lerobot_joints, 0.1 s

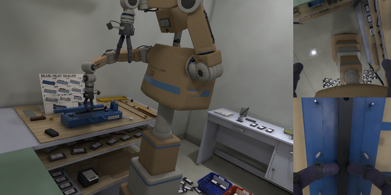R joints 73 57 -97 88 -69 -7 16, 348 -420 89, -4 2 -100, -25 97 3, 12, tips 0 -13 130, 0 15 132. L joints 158 -8 -129 81 -49 74 -88, 342 59 524, 0 0 -100, 0 -100 0, 126, tips 0 75 146, 0 -74 147. Torso joints 657. Base. Camera 706 921 600, -50 -83 -25, -87 48 15
{"right_j1.pos": 72.8, "right_j2.pos": 56.9, "right_j3.pos": -97.0, "right_j4.pos": 88.2, "right_j5.pos": -69.4, "right_j6.pos": -6.6, "right_j7.pos": 15.8, "right_grip.pos": 9, "right_thumb_x.pos": 0.0, "right_thumb_y.pos": -12.8, "right_thumb_z.pos": 129.6, "right_index_x.pos": 0.0, "right_index_y.pos": 15.4, "right_index_z.pos": 132.2, "left_j1.pos": 158.3, "left_j2.pos": -7.6, "left_j3.pos": -129.1, "left_j4.pos": 81.1, "left_j5.pos": -49.0, "left_j6.pos": 73.7, "left_j7.pos": -87.6, "left_grip.pos": 100, "left_thumb_x.pos": 0.0, "left_thumb_y.pos": 74.6, "left_thumb_z.pos": 146.0, "left_index_x.pos": 0.0, "left_index_y.pos": -74.0, "left_index_z.pos": 146.5, "t1.pos": 656.7, "forward.pos": 0.0, "left.pos": 0.0, "turn_left.pos": 0.0}

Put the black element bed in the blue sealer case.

{"right_j1.pos": 73.0, "right_j2.pos": 56.6, "right_j3.pos": -97.1, "right_j4.pos": 87.7, "right_j5.pos": -69.7, "right_j6.pos": -6.4, "right_j7.pos": 15.7, "right_grip.pos": 0, "right_thumb_x.pos": 0.0, "right_thumb_y.pos": 2.3, "right_thumb_z.pos": 118.8, "right_index_x.pos": 0.0, "right_index_y.pos": -9.7, "right_index_z.pos": 115.0, "left_j1.pos": 158.3, "left_j2.pos": -7.7, "left_j3.pos": -129.1, "left_j4.pos": 81.0, "left_j5.pos": -49.0, "left_j6.pos": 73.8, "left_j7.pos": -87.6, "left_grip.pos": 100, "left_thumb_x.pos": 0.0, "left_thumb_y.pos": 74.6, "left_thumb_z.pos": 146.0, "left_index_x.pos": 0.0, "left_index_y.pos": -74.0, "left_index_z.pos": 146.5, "t1.pos": 656.8, "forward.pos": 0.2, "left.pos": 0.1, "turn_left.pos": 0.0}
